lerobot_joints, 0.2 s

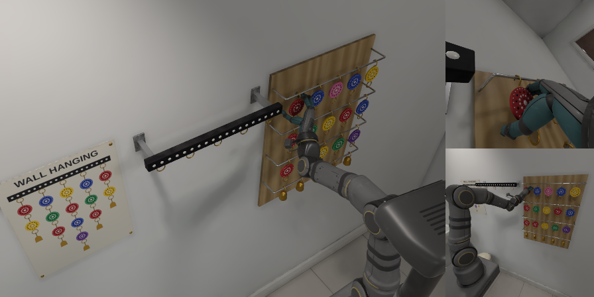R joints 22 7 13 111 23 -54 33, 599 -131 1306, 100 1 0, 1 -77 64, 57, tips 13 4 105, 18 74 105, 4 74 105. Torso joints 565. Base. Camera -203 653 2167, 60 -40 -69, -55 -84 1
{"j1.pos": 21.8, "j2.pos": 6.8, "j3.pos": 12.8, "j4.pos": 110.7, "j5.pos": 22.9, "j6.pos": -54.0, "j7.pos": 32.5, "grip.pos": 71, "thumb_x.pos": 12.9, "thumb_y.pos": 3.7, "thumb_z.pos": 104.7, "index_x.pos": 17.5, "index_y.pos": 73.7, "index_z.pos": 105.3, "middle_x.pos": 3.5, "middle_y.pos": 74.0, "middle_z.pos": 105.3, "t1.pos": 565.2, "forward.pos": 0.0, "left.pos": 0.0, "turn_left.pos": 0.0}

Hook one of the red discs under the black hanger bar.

{"j1.pos": 21.8, "j2.pos": 6.6, "j3.pos": 12.8, "j4.pos": 110.6, "j5.pos": 23.0, "j6.pos": -53.7, "j7.pos": 32.4, "grip.pos": 48, "thumb_x.pos": 12.9, "thumb_y.pos": 14.6, "thumb_z.pos": 104.7, "index_x.pos": 17.5, "index_y.pos": 62.0, "index_z.pos": 105.3, "middle_x.pos": 3.5, "middle_y.pos": 62.2, "middle_z.pos": 105.3, "t1.pos": 565.2, "forward.pos": 0.1, "left.pos": 0.0, "turn_left.pos": 0.0}
